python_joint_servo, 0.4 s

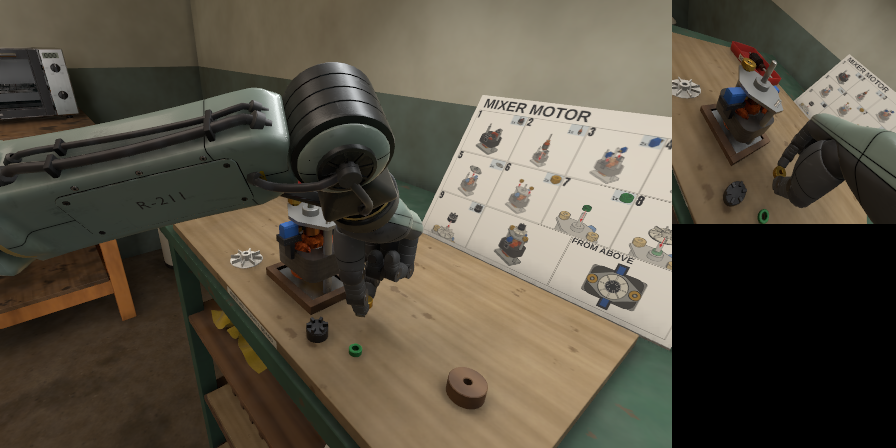R joints 10 22 80 30 -80 -54, 677 7 66, 0 0 -100, 71 70 0, 4, tips 18 40 148, 22 73 150, 8 53 80, -13 49 72. Torso joints 726. Camera 524 -346 350, 27 86 -43, 96 -29 2
arm.servo_j([0.176, 0.389, 1.401, 0.521, -1.402, -0.943])
arm.gripper.move(0.004)
arm.move_thumb(0.018, 0.040, 0.148)
arm.move_index(0.022, 0.073, 0.150)
arm.move_middle(0.008, 0.053, 0.080)
arm.move_ring(-0.013, 0.049, 0.072)
torso.move(0.726)

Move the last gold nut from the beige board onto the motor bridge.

arm.servo_j([0.177, 0.477, 1.414, 0.597, -1.621, -1.097])
arm.gripper.move(0.000)
arm.move_thumb(0.022, 0.057, 0.143)
arm.move_index(0.024, 0.056, 0.144)
arm.move_middle(0.008, 0.054, 0.076)
arm.move_ring(-0.013, 0.050, 0.068)
